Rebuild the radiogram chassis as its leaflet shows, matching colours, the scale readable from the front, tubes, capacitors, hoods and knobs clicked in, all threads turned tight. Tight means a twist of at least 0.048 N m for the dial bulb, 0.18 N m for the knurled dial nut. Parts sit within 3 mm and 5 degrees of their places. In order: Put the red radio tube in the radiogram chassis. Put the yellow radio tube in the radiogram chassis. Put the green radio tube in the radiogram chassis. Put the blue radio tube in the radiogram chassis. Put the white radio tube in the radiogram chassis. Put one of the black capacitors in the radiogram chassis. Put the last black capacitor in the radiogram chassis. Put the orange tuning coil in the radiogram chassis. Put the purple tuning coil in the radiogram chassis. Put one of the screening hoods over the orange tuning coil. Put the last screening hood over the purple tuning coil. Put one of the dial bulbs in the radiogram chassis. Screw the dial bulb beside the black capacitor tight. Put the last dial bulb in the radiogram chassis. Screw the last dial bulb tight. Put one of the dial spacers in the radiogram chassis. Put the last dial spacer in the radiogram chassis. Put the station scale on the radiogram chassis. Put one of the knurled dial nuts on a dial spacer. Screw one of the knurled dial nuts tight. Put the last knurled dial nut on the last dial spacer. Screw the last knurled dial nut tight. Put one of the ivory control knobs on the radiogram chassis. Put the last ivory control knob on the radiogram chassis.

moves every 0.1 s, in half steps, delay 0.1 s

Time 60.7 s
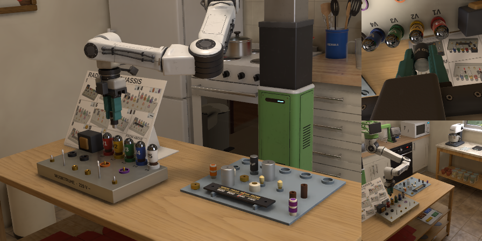C516 R437613648501600500426500568024e511563612

R375522520e388488541
R379536518500502502500e397494549
R395556515e413504552
R415570512e435520552
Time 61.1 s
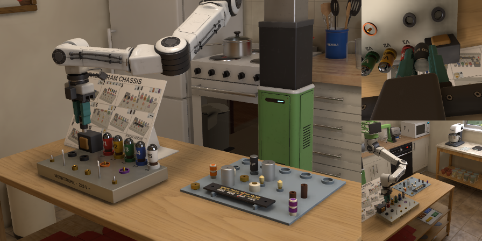C516 R413620653501600501427500568024e489562622

R446570506e463528541
R476558502
R494534496
hold
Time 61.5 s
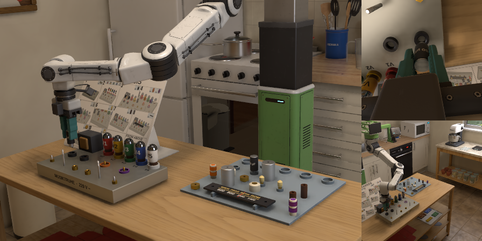C516 R405631654500600500427500568024e484567629

hold
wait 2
R500514498
R500526498
R500532500
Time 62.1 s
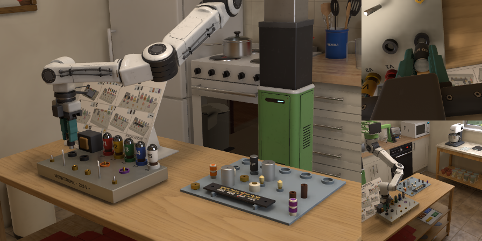C516 R405633653500600500427500568024e484568629

R500526502
R500524502
R502530500
R502534500
